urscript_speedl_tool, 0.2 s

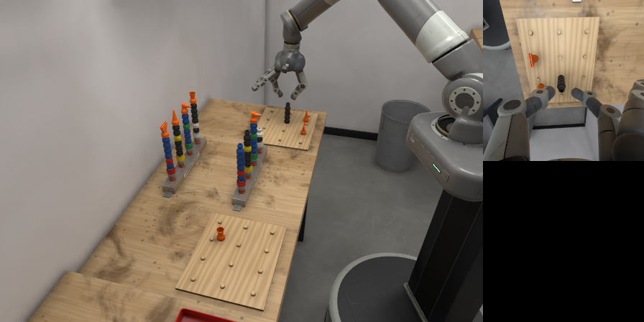R 162 697 1379, -4 100 1, -93 -4 36, 30, tips 0 -28 176, 30 123 158, 0 25 178, -30 124 157. Base. Camera 840, -1 60 80, 100 2 0

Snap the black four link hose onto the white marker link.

speedl(in_tool([-0.078, -0.009, 0.086, 0.00, 0.02, -0.29]), a=5)
rq_move(205)
set_thumb([0.000, 0.000, 0.000])
set_index([0.000, 0.000, 0.000])
set_middle([0.000, 0.000, 0.000])
set_ring([0.000, 0.000, 0.000])
set_base([0.000, 0.000, 0.00])
